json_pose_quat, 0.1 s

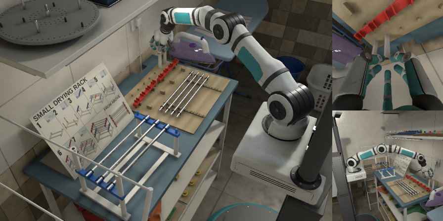R 801 -380 1005, 37 -22 -90, 93 13 35, 33, tips 0 -25 146, 23 -7 146, 15 20 147, -14 20 146, -23 -7 146. Base. Camera -2 918 1921, 38 -64 -67, -86 -51 0
{"arm": {"position": [0.801, -0.380, 1.005], "rotation": [0.217, 0.659, 0.719, 0.047], "gripper": 0.033, "thumb": [0.000, -0.025, 0.146], "index": [0.023, -0.007, 0.146], "middle": [0.015, 0.020, 0.147], "ring": [-0.014, 0.020, 0.146], "little": [-0.023, -0.007, 0.146]}, "base": [0.000, 0.000, 0.000]}

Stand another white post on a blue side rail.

{"arm": {"position": [0.801, -0.380, 0.996], "rotation": [0.221, 0.658, 0.719, 0.045], "gripper": 0.032, "thumb": [0.000, -0.024, 0.146], "index": [0.022, -0.008, 0.146], "middle": [0.014, 0.020, 0.146]}, "base": [0.000, 0.000, -0.001]}
